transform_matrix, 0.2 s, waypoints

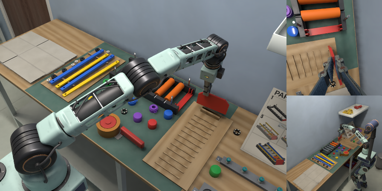R 742 -213 149, 20 1 -98, 97 10 20, 7. Base. Camera -99 -469 924, 57 42 -70, 61 -79 2
matrix: -0.105 0.973 0.204 0.742 0.994 0.105 0.013 -0.213 -0.009 0.204 -0.979 0.149; gripper: 0.007
base: 0.000 0.000 0.000

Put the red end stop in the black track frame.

matrix: -0.260 0.949 0.181 0.729 0.966 0.257 0.040 -0.205 -0.009 0.185 -0.983 0.156; gripper: 0.000
